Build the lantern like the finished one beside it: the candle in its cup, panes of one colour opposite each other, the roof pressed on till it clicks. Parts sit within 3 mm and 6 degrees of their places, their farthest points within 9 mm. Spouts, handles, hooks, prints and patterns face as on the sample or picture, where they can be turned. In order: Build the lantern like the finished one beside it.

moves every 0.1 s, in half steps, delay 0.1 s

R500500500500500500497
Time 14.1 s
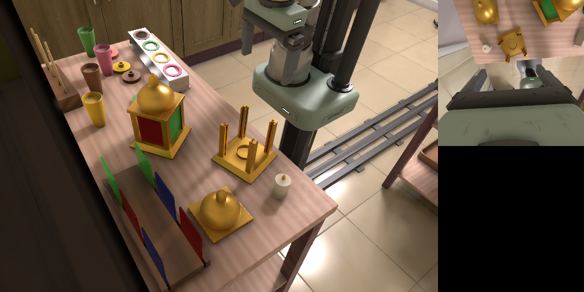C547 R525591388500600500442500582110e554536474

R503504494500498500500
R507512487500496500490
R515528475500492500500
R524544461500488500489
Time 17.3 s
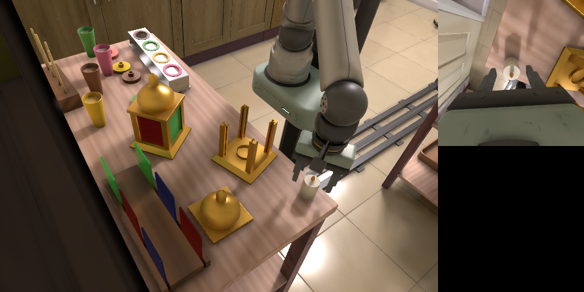C547 R557650362500600500408500539065e553551443

hold
R500500500500500500467
hold
hold
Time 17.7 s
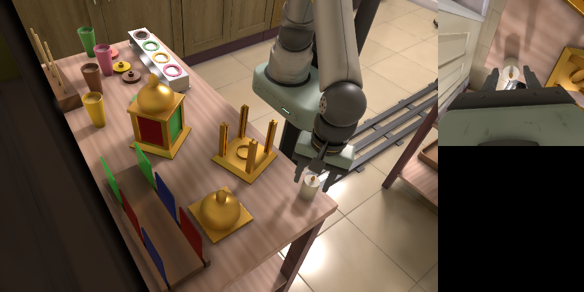C547 R557650362500600500408500539036e553551443

hold
hold
R500500500500500500494
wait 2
R500486500
R497472500
R488450508
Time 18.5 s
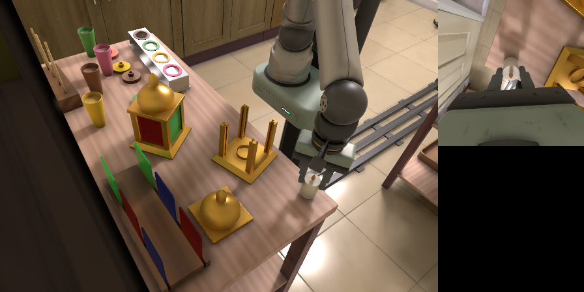C547 R557647362500600500408500539036e553550444

R480430516
R468416525
R458414531
R449416537
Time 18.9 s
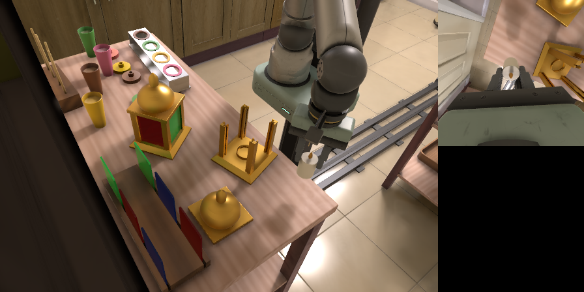C547 R550629367500600500408500539036e552544454

R445424541
R435442548
R425460555
R419482560
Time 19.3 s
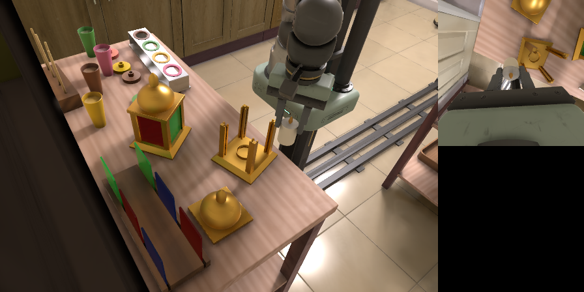C547 R535616378500600500408500539036e551539465

R421502559
R436530546
R458550531
R481548515
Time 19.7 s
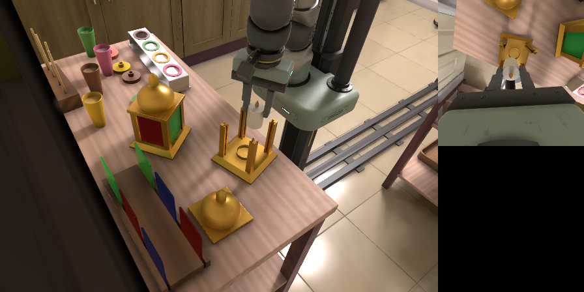C547 R522621388500600500408500539036e550538470

R496534504
R500518500
hold
hold
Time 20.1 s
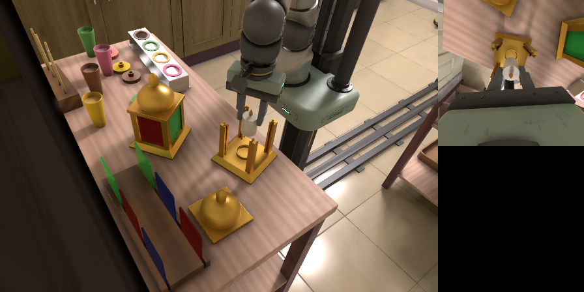C547 R521626389500600500408500539036e549538469

hold
R499514499
R499530499
R500554500
R500570500
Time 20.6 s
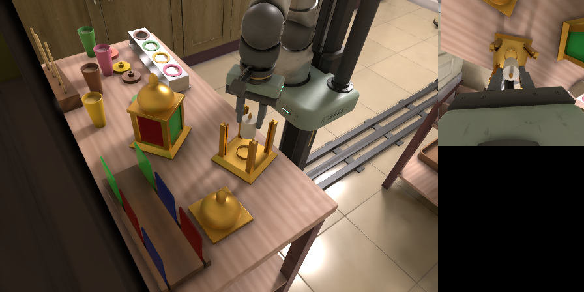C547 R521631388500600500408500539036e548539467

R500562500
R500546500
R500532500
R500522500
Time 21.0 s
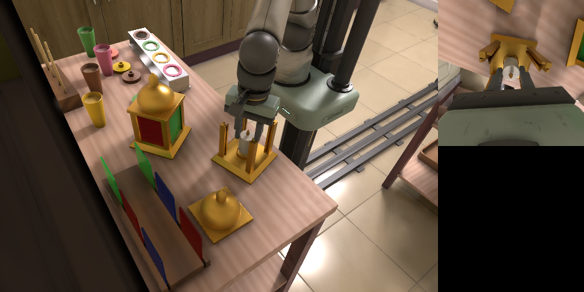C547 R521643388500600500408500539036e545541463

R501512501
hold
hold
hold
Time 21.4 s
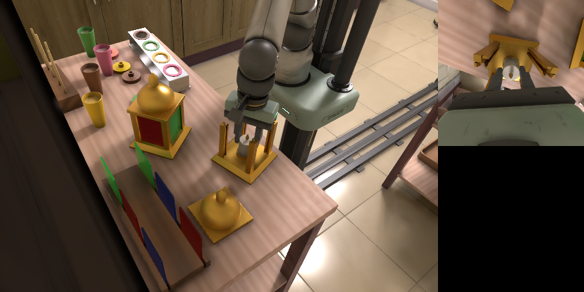C547 R521645388500600500408500539036e545541463

R500500500
hold
hold
hold
R500500500500500500510
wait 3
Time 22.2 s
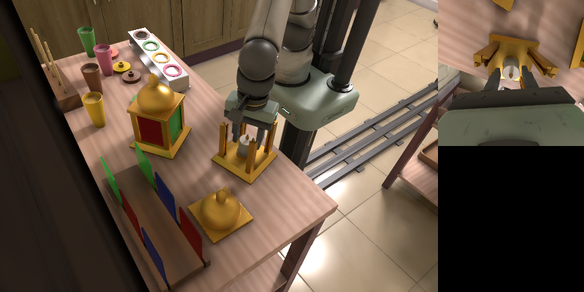C547 R521645388500600500408500539046e545541463

R500496500
R500486500
R500468500
R500444500
R500422497500498500500
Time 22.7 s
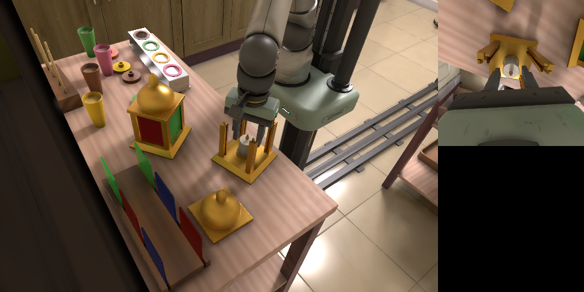C547 R521640388500600500408500539046e547540466

R497408489500496500500
R491422470496488501495
R483460436489472503500
R476494407484462504496
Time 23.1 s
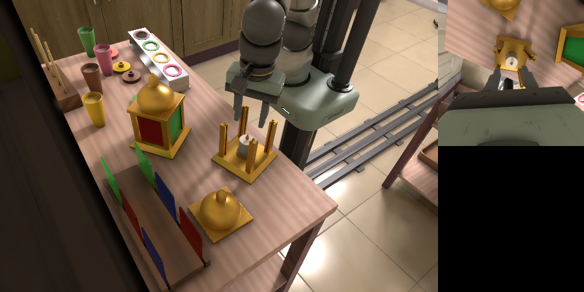C547 R520623383499600497405500532041e547539466

R470510396483458502500
R467512399480456502496
R462512401480454502500
R453512404480454499496
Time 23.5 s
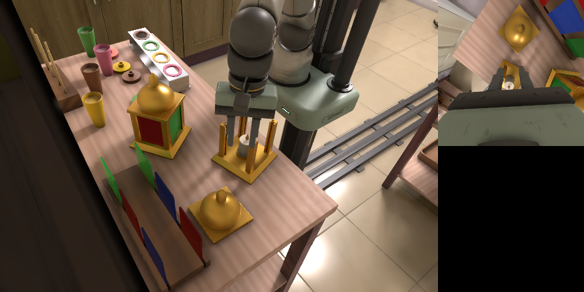C547 R513624361500599484400500500033e537548454

R443512411480454497500
R437510419480456497496
R434510425480456494500
R435510432482460492497
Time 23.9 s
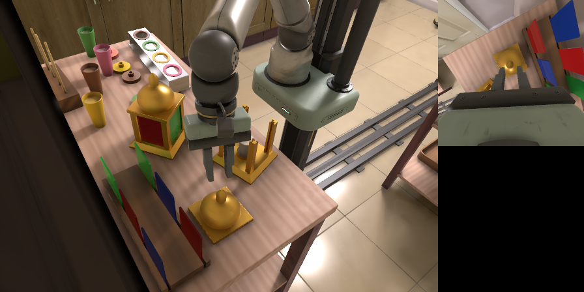C547 R500626342510596472406500465025e523563442

R442510445486468494500
R459506459490474495500
R474504472492482497500
R485502484496490498500
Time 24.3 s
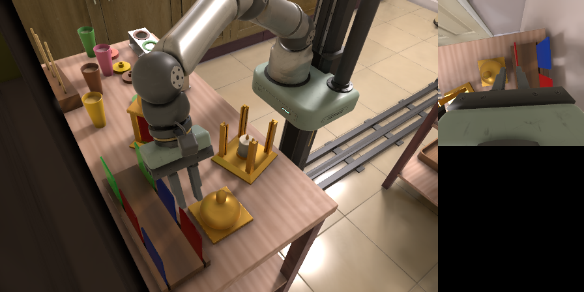C547 R489628332522592468417500444022e514581432

R493500493
hold
hold
hold
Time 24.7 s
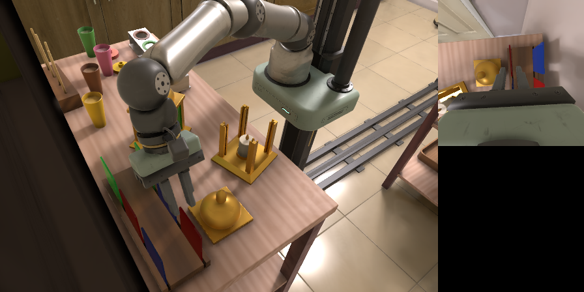C547 R488628330523592467419500442022e514584430

R504514496
R507528490
R509534489
R507530490
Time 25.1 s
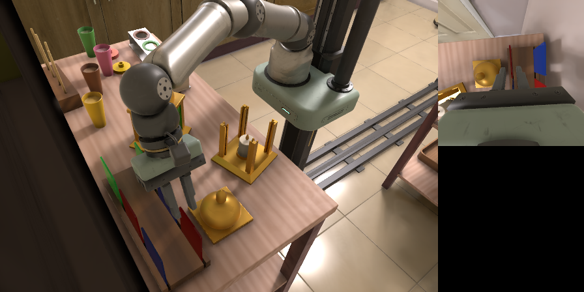C547 R489632329523592467419500442022e514585429

R504518493
hold
hold
R500498500499500499478
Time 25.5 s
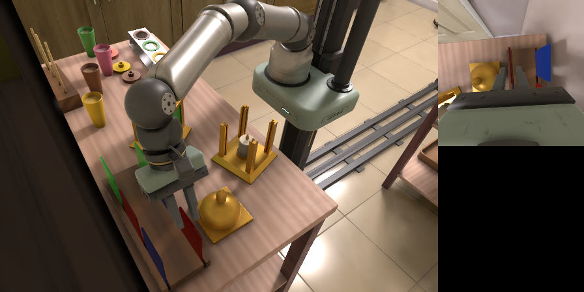C547 R490635328523592467418500442022e514586429

hold
hold
hold
hold
hold
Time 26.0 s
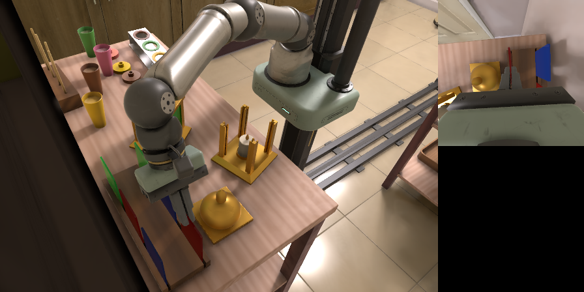C547 R490635328524591467418500442002e514586429

R500488500
R501470504
R508448514
R515430527
